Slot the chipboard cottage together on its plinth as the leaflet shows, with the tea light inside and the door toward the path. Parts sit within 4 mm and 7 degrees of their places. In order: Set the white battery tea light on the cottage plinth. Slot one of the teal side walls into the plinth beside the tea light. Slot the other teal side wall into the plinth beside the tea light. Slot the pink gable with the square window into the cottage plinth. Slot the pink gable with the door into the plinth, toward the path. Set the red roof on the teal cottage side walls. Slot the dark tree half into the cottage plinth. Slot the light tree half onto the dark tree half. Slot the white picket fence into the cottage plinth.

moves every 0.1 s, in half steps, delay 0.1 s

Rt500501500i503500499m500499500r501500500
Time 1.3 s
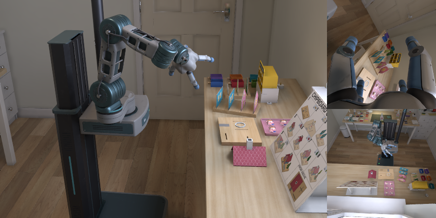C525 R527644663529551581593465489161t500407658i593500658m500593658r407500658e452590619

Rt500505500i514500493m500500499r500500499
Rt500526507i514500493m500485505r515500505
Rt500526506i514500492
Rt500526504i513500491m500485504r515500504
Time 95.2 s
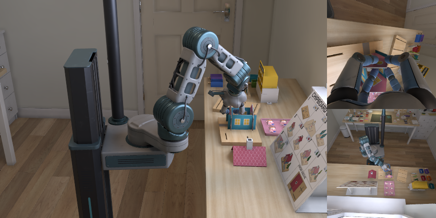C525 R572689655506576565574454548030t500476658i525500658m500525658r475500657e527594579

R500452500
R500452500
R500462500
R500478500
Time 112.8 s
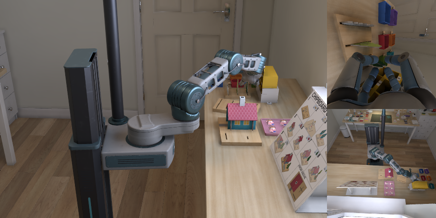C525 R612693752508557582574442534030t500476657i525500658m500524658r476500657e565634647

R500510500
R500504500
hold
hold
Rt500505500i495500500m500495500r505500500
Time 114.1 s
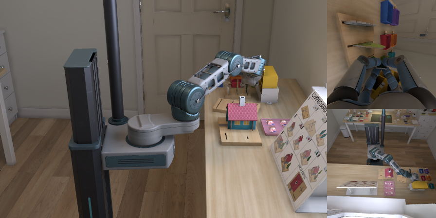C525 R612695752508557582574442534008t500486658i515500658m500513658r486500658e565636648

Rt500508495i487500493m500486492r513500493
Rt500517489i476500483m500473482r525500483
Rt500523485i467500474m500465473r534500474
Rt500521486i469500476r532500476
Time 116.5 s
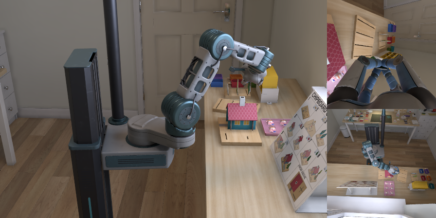C525 R596663675507557582574442534003t500489656i511500656m500511657r489500656e543599588

R480470393
R480474393
R478484393
R479500392
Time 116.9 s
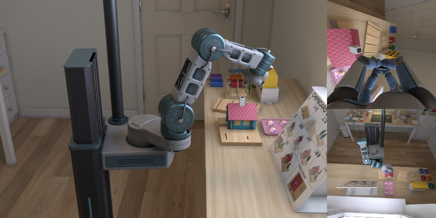C525 R591657653507557582574442534003t500489656i511500656m500511657r489500656e533595575

R481526398500498500500
R484550406e497516450
R486574425
R487590445498498501500t500519488
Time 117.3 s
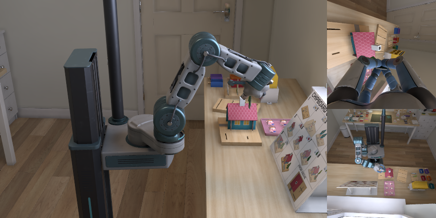C525 R587664632507557582574442534003t500489656i511500656m500511657r489500656e529595564

R493594467
R497588481
R498572488
R499556493
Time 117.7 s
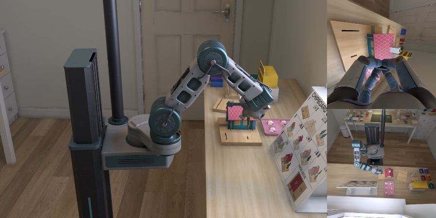C525 R586683626506557582574442535003t500489656i511500656m500511657r489500656e535601560

R500538497t500519489m499467475
R499526498
R500514500
R500508500
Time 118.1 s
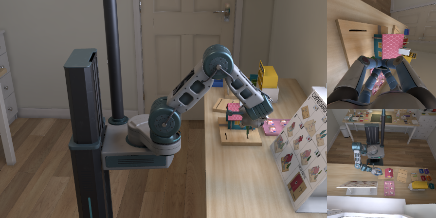C525 R586690625506557582574442535003t500489656i511500656m500511657r489500656e540605559

Rm499467474
R500502500
hold
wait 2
R500500500502502499500m499467474
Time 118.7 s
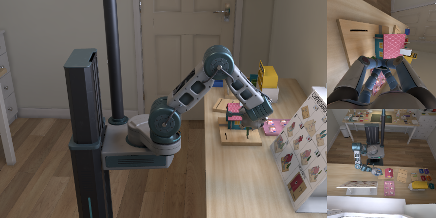C525 R586691625506557582574442535003t500489656i511500656m500511657r489500656e540605559

R503502500503504500500m499467474
R504504499503504500500m499467474
R503506500m499467474
R500508500m499467474
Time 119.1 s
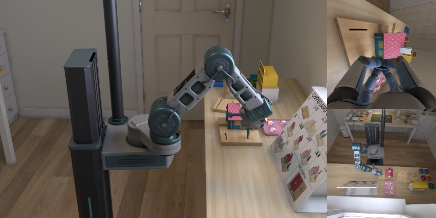C525 R586692625508556582574442533002t500489656i511500656m500511657r489500656e541606559

R500508500m499467474
R500508500m499467474
R500508500m499467474
R500508500m499467474
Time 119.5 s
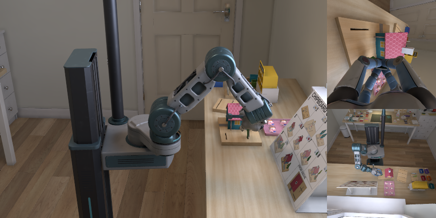C525 R586694625508556582574442533002t500489656i511500656m500511657r489500656e542607559

R500508500m499467474
R500510500m499467474
R500510500m498466474
R500506500m498466474
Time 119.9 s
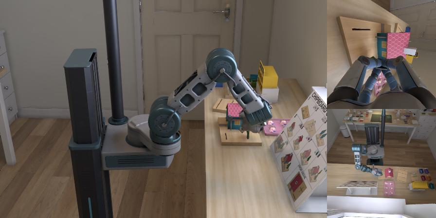C525 R586696625508556582574442533002t500489656i511500656m500511657r489500656e543608558

R500502500m498466474
Rt499518489m498466474
Rm498466474
Rm498466474
Rt500514492i476500484m499474482r524500484
Rt500505498i491500496m499490495r509500496
Rt500499500i501500500m500501500r499500500
Rt500497500i503500500m500503500r497500500
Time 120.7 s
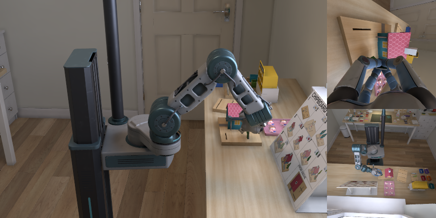C525 R586696625508556582574441533004t500489656i512500657m500511657r488500657e543608558

Rt500495499i504500499m500504499r495500499
Rt500488500i511500499m500512499r488500499
Rt500487501i513500500m500514499r487500500
Rt500492501i509500501m500509500r492500501
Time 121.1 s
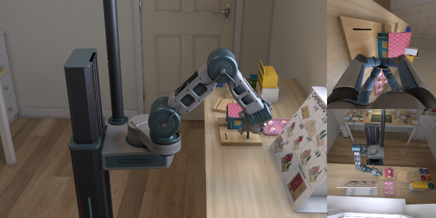C525 R586696625508556582574442533016t500482656i517500656m500517657r483500656e543608558

Rt500498501i503500501m500503501r498500501
Rm500499501
R500498500
R500494500t500501500
R500490500
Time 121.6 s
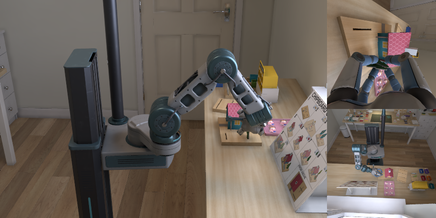C525 R586696625508556582574442533031t500475657i525500657m500525657r475500657e543608558

R500480500
R500468500
R500454500
R500446500
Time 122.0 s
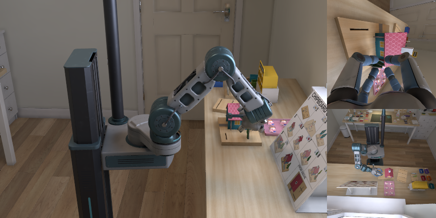C525 R586692625508556582574441533030t500476657i525500657m500525658r476500657e541606559

R500454500
R498468501500500500500
R500484500
hold
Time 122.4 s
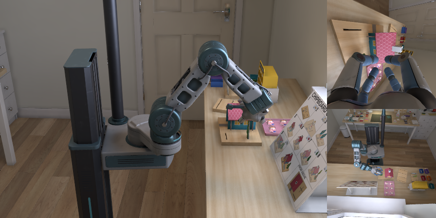C525 R586682625508556582574442533030t500476657i525500657m500524658r476500657e536601559

R500500500
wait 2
Rt500504500i506500499m500496500r506500500
Ri514500504r513500494
Ri514500504m500496500r513500494
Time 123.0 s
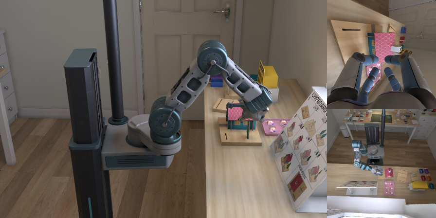C525 R586682625508556582574442533029t500476657i526500657m500524658r477500657e535601559

Ri514500503r513500494
Ri515500502r512500493
Ri515500501r512500492
Ri515500501r512500492
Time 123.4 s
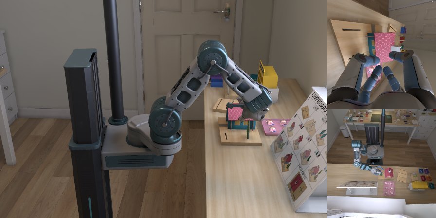C525 R586682625508556582574442533022t500480657i543500661m500520658r492500650e535601559

Ri515500500r511500491
Ri515500500r511500491
Ri515500499r510500490
Ri515500498r510500490
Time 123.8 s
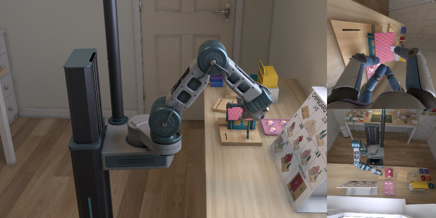C525 R586682625508556582574442533022t500480657i561500662m500520658r506500640e535601559

Ri515500498r509500490
Ri515500497r509500489
R500494503i515500496r508500489
R500482506i515500495r507500490
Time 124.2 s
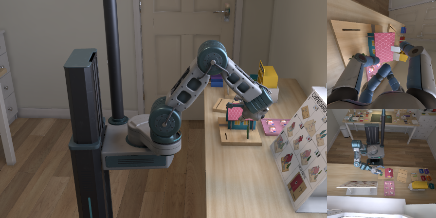C525 R586682625508556582574442533022t500480657i579500660m500520658r517500628e535601559

R497470518498502504500i514500495r504500492
R493462538496506508500i514500494r502500493
R481466561493510511500i514500493r501500494
R464476581490512516500i514500493r501500494
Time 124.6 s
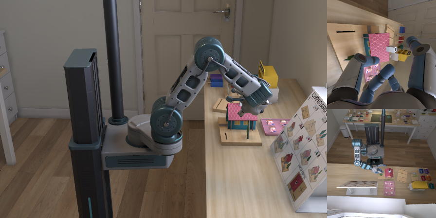C525 R586676629508558581577444532022t500480657i596500654m500520658r524500617e532598562

R450486592488514520500i513500492r501500494
R445496593488516520500i511500493r501500494
R450504595487516519500i509500495r500500495
R458508599487516519500r500500495
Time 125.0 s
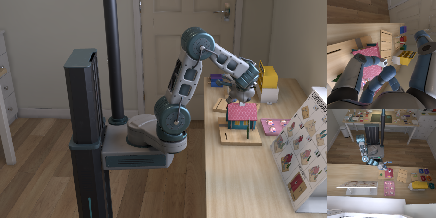C525 R576673647508565576586458527022t500480657i611500646m500520658r525500610e523592572

R473510604487516519500i504500498r500500495
R488508607490516516500i505500496r500500495e521504556
R504506607490514513500i506500496r499500495e532510562
R516506605490514513500r499500495
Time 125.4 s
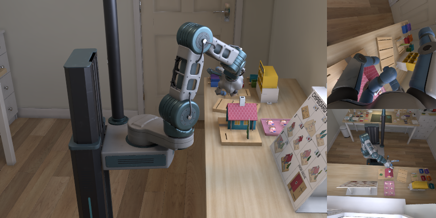C525 R570675669507572569594472520021t500480657i618500642m500520658r525500605e524591583

R524508606492514512500i504500497r499500495
R531508605492512509500i504500496
R537504602494512508500
R543506600494512508500
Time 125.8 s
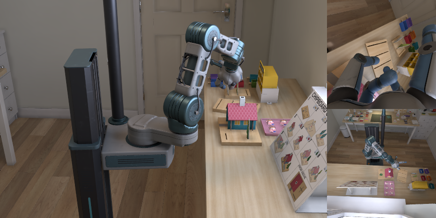C525 R574677691506577563598482513021t500480657i624500638m500520658r524500599e533594600

R544506599494512508500
R544506599494512508500
R544508599495510507500
R547512599495510507500
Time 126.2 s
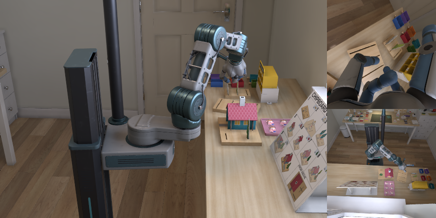C525 R583678713506581558599490505021t500480657i623500638m500520658r523500598e542601620

R546514597495512507500
R546516597494512505500
R541520591494510505500
R534526584497510505500
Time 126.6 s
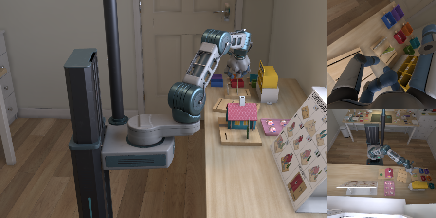C525 R593681734505584554600496497021t500480657i623500638m500520658r523500598e550612641

R526530567497510505500
R516532550497508503500
R510530531
R506524516
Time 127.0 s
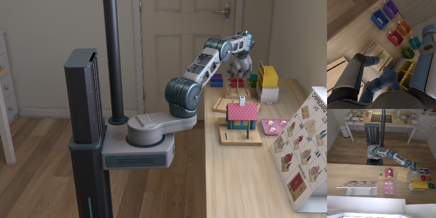C525 R598688748505587550600500491021t500480657i623500638m500520658r523500598e555625658

R504516505
R503508503500502500500
R500504500
R500502500500500500500
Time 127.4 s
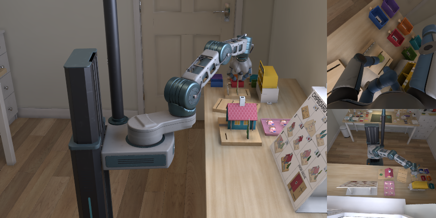C525 R599691750505586550599500490021t500480657i623500638m500520658r523500598e555628660

R500500500
hold
hold
R500506500
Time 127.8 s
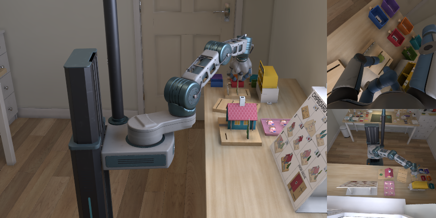C525 R599692751505587550599500490021t500480657i623500638m500520658r523500598e555628660

R502514499
R502526499
R500534500
R500540500
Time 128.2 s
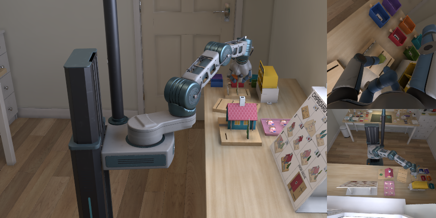C525 R599696751505587550600500490021t500480657i623500638m500520658r523500598e555629660

R500542500e504520499
R502534499
R500522500
R500512500
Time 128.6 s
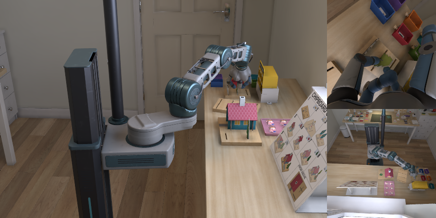C525 R599703751505587550599500490021t500480657i623500638m500520658r523500598e556633661

R497508500
hold
hold
hold
Rt500509501m500494500
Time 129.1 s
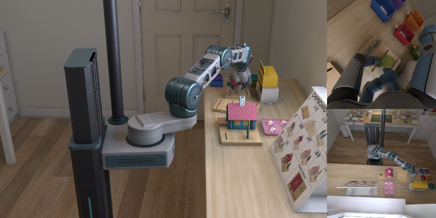C525 R599705751505587550599500490021t500480657i623500638m500520658r523500598e556633661

hold
Rt500511499m500494500
Rm500493499
Rm500493498
